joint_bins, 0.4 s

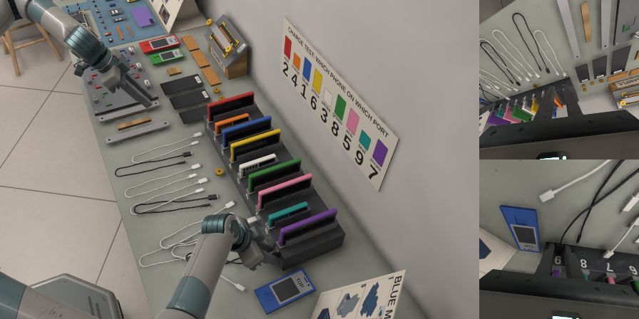R joints 64 45 -79 95 -136 64 -123, 750 -283 38, 54 0 -84, -1 100 0, 26. L joints 90 62 -91 131 -117 71 -121, 585 266 211, 51 -14 -85, 25 97 0, 24. Torso joints 741. Base. Camera 435 -801 1122, 26 60 -75, 92 -40 0

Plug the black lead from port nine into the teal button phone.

137 138 132 157 135 148 136 35 128 128 128 128 128 128 128 48 128 128 128 128
